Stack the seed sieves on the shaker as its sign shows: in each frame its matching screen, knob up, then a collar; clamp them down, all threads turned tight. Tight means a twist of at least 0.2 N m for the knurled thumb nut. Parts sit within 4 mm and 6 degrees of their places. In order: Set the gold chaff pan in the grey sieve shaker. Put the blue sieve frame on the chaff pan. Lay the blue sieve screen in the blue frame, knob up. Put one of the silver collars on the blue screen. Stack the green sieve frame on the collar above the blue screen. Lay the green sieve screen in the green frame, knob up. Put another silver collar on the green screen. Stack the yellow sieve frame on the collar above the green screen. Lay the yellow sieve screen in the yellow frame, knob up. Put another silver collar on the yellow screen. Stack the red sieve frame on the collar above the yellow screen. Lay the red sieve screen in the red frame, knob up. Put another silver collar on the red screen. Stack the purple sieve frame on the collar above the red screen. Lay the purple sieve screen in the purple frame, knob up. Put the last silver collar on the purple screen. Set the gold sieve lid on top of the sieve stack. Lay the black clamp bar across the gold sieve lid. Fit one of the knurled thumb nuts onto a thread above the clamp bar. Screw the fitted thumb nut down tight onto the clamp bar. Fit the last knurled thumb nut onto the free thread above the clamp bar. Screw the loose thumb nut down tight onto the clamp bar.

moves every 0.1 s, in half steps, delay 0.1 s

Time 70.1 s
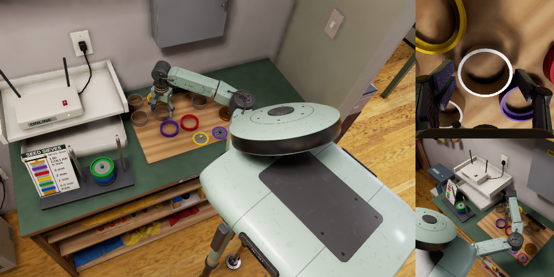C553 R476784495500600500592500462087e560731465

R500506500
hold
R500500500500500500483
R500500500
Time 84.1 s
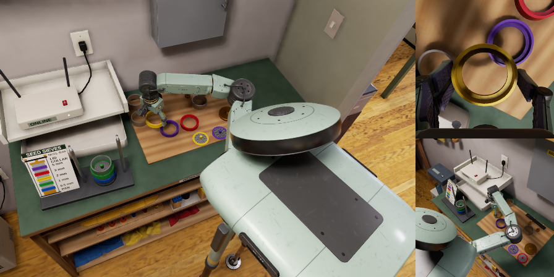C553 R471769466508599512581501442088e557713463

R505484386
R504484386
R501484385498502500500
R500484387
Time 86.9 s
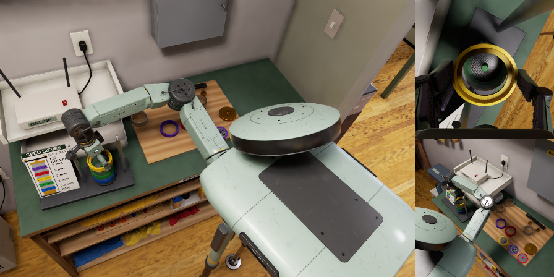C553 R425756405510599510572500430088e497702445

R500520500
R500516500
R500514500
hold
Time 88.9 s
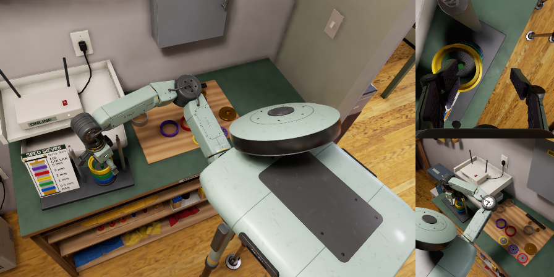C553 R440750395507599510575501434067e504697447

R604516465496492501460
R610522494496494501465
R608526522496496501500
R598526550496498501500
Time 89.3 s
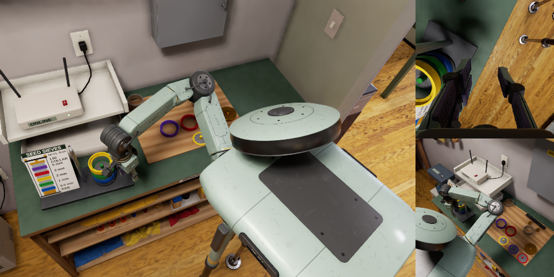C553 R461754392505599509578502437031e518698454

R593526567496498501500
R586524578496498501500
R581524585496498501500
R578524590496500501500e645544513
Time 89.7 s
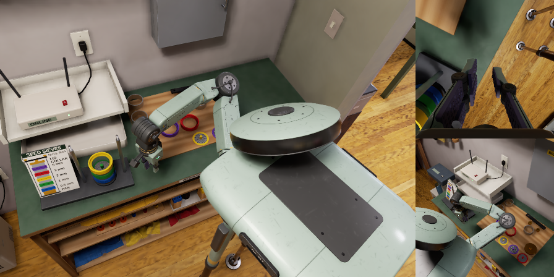C553 R477759404504600507579501438023e537704461

R576522592e651530496
R574522590498500500500e645528481
R572522591498500500500e640518465
R570522593498500500500e631522458
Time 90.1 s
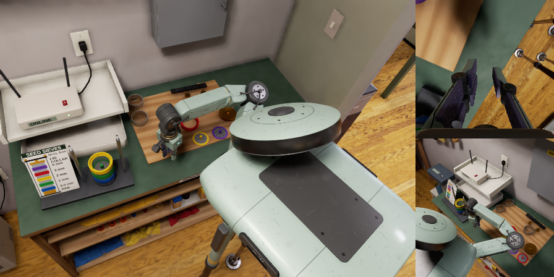C553 R493763423503600504579501438023e568713461

R572520592498500500500e617534455
R570522593498500500500e606528450
R570524593498500502500e593512442
R568524591e581514446
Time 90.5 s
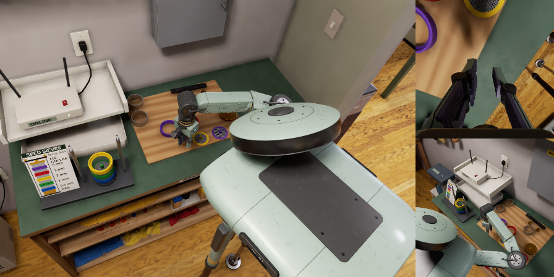C553 R509769444501600501579500438023e598719448

R565524587498500502500
R558526578
R550526565
R533526544
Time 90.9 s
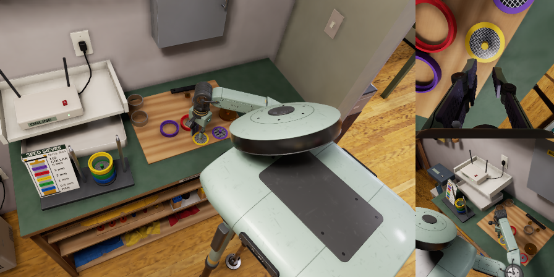C553 R520773458500600500579500438023e607724441

R516524524
R503514510
R500504502500500500500
R500500500
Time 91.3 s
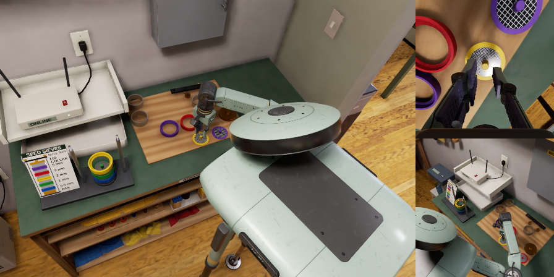C553 R523777463500600500579500438023e610727439

hold
R500502500
R500510500
R500520500
R500528500500502500500
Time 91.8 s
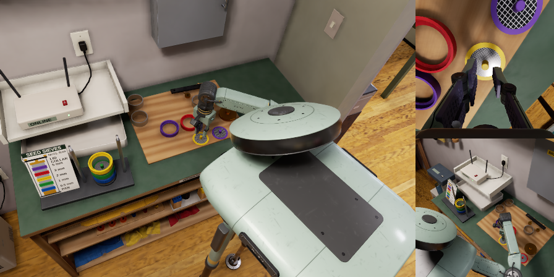C553 R523778463500600500579500438023e610728439

R500530500
R500526500
R500518500
R500510500
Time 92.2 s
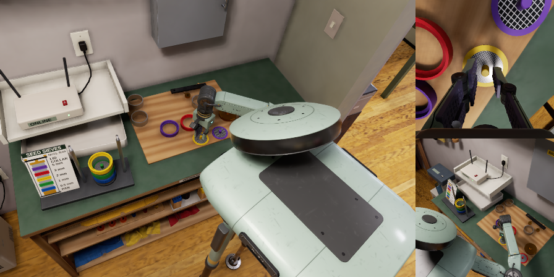C553 R523784463500600500578500438023e610731439

hold
hold
R500500500500500500484
hold
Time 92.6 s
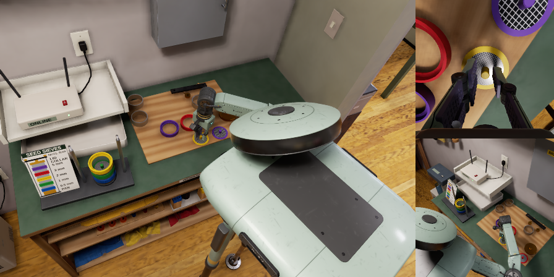C553 R523785463500600500578500438023e610731439

hold
hold
hold
hold
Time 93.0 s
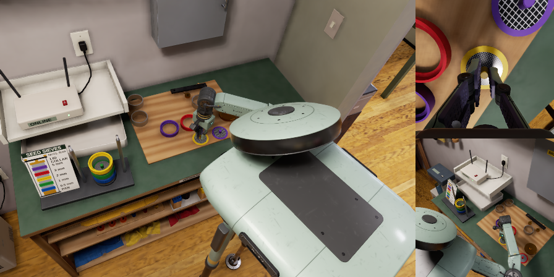C553 R523785463500600500578500438011e610731439

R500500500500500500496
hold
hold
hold
R500484500
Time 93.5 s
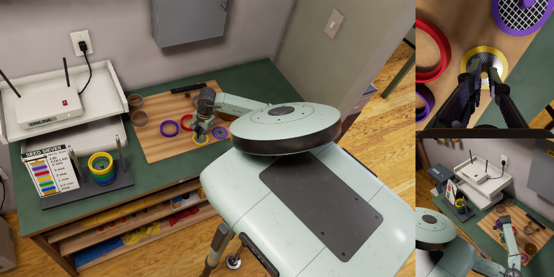C553 R523785463500600500578500438010e610731439

R498468498
R493458491
R483456478
R462458459500498500500
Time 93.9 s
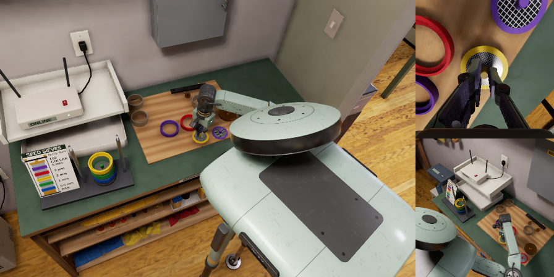C553 R522778462500600500578500438010e609727440

R443462440
R430466425500498500500
R428468422
R428470422498498500500
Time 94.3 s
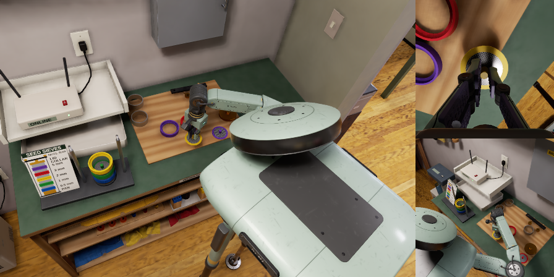C553 R511771449500600501579500439010e599719448

R425472418
R425474418
R423474418498498502500
R424472420
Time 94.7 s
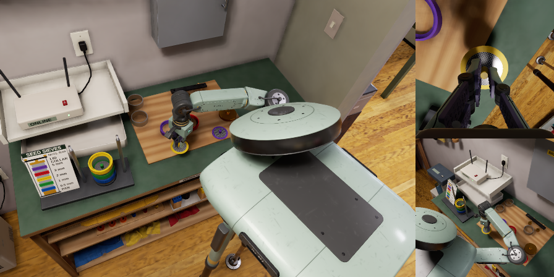C553 R498766435501600501579500439010e585713454

R424474420
R421474419500498500500
R422474421e374472512
R420472423e372494513
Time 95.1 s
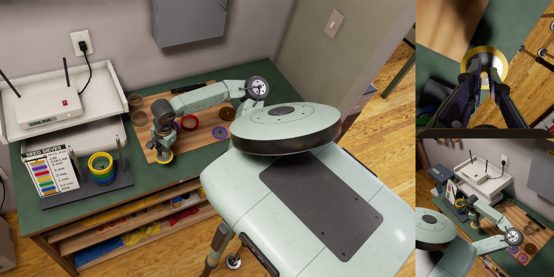C553 R482760419500600501580500440010e563703459

R420474425498498502500e375496502
R418474425e368504495
R415474428e372500484
R410474434498498500500
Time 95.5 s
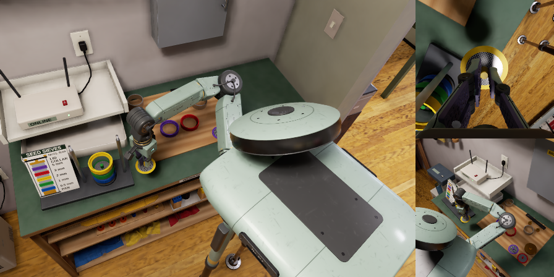C553 R464754401500600500581500441010e529702458

R407476447
R404478468500498502500
R404482490
R408488522500498502500
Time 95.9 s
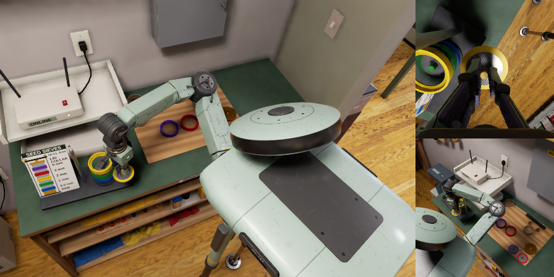C553 R445749392501600500582499442010e510698450

R418494546500496502500
R434500560
R448504560
R467510547
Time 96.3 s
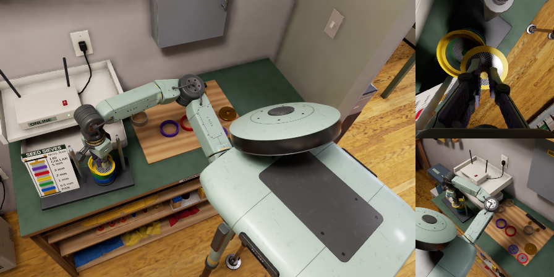C553 R429748400501600500583499444010e504701448

R482512531
R492510515
hold
hold
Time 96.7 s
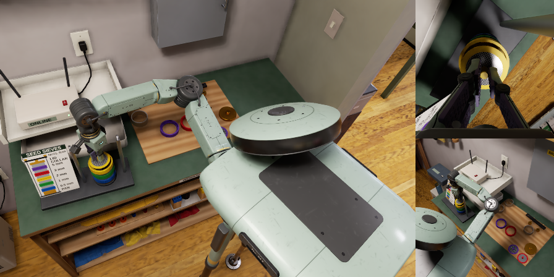C553 R425750405500600500583500444010e503702449

hold
R500508500
R502516500
R502522500
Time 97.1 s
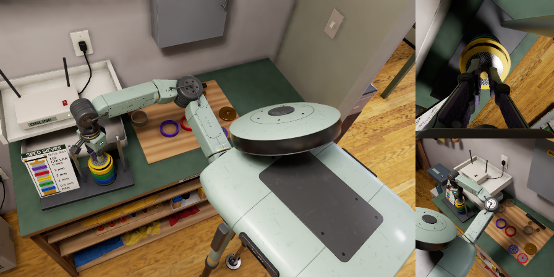C553 R425751405500600500583500444010e503702449

R500520500
R500518500
R500514500
hold
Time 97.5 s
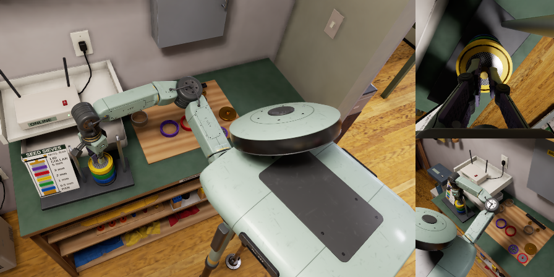C553 R426755405500600500583500444010e503704450

hold
hold
R500500500500500500516
hold
hold
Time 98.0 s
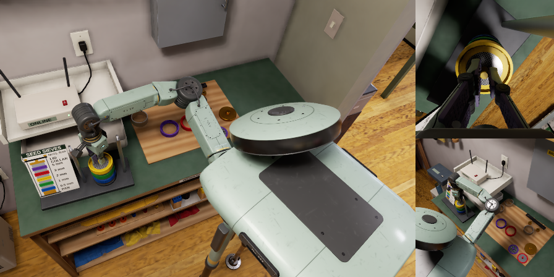C553 R426755405500600500583500444012e503704450

hold
hold
hold
R500492500
R500476500
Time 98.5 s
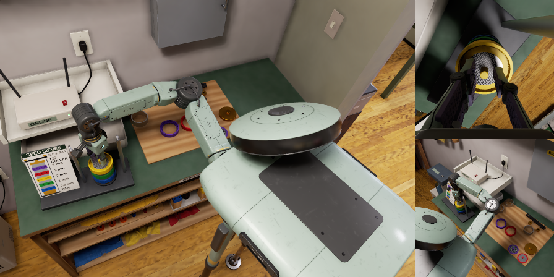C553 R426755405500600500583500444026e503704450

R502462498
R507454495500498500500
R524458484500496500540
R548464469500492500540
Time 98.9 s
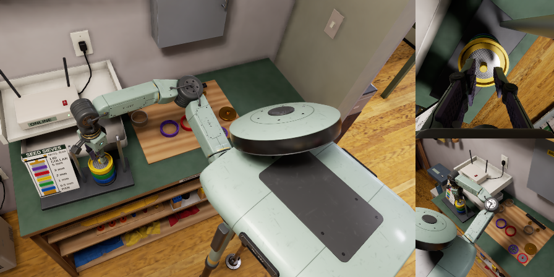C553 R427747404500600500583500444026e505700449

R572474455500488500540
R590484450500486500540
R601498455500484498540
R605512468500484498540
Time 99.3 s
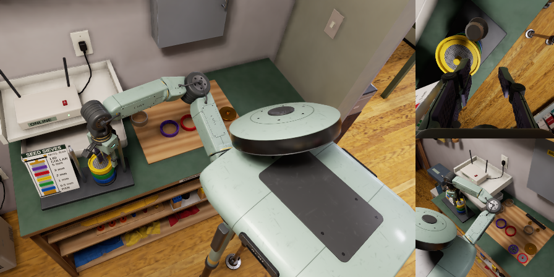C553 R442743396499600501587501451050e513697451

R600524489498484498533
R591532515498484498500
R575538546500484498500
R559542572500486498500
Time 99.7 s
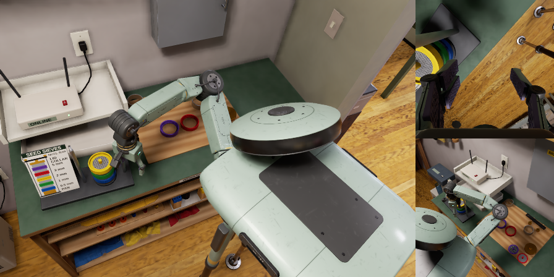C553 R459747394499600500592501460081e524700456

R542542591500488498500
R527542603500490498500
R514540607500490498500e583526512
R506536608500490498500e571512504
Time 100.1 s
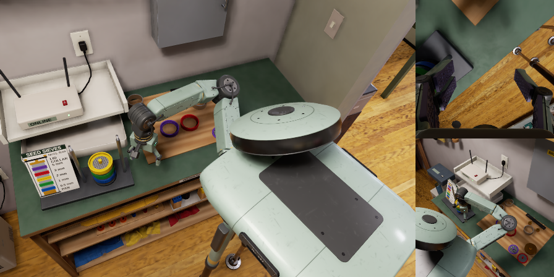C553 R469755411499600500595501469087e541712463

R500534611502492500500
R494534612502492500500
R488532613502494500500
R484528610502494500500
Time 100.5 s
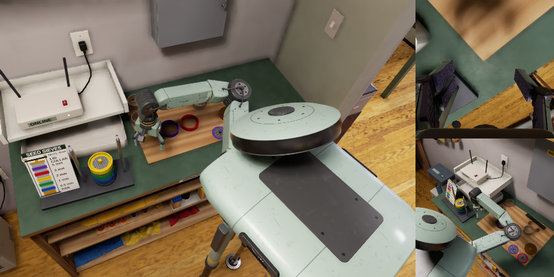C553 R469762433500600499597500475087e553716464

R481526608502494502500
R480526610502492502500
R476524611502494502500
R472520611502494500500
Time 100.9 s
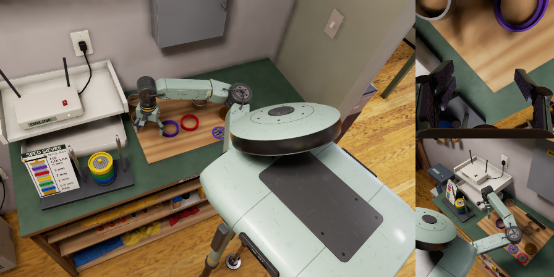C553 R465769458500600499598500480087e554723465

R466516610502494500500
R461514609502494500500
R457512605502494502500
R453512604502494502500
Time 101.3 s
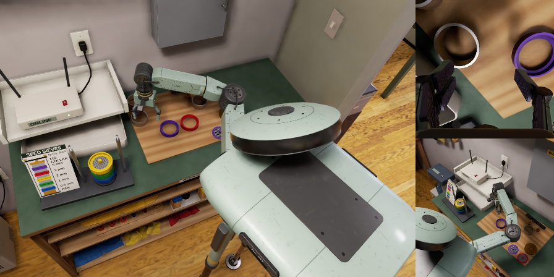C553 R460772478501600499599499484087e548724466

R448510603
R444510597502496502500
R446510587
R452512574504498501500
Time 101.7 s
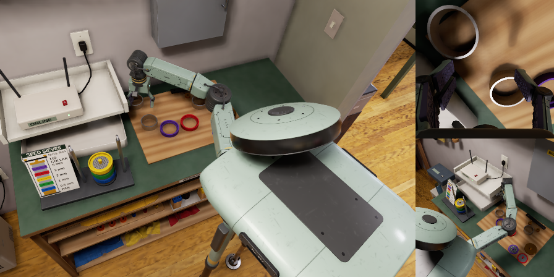C553 R449774501500600498599500488087e528725464

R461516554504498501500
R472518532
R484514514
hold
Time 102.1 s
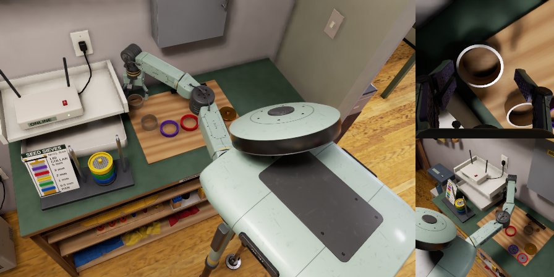C553 R443777511500600499599500489087e518726462

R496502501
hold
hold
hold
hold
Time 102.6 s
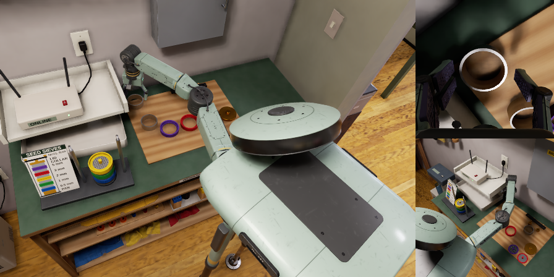C553 R442778511500600500599500489087e517726461

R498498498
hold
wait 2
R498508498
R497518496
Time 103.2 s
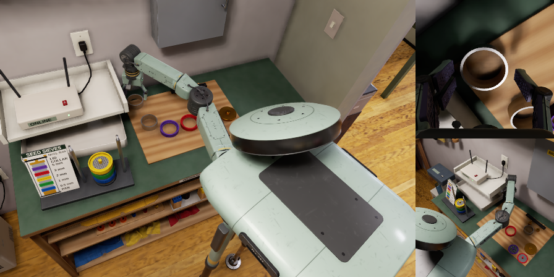C553 R442778511500600500599500489087e517726461

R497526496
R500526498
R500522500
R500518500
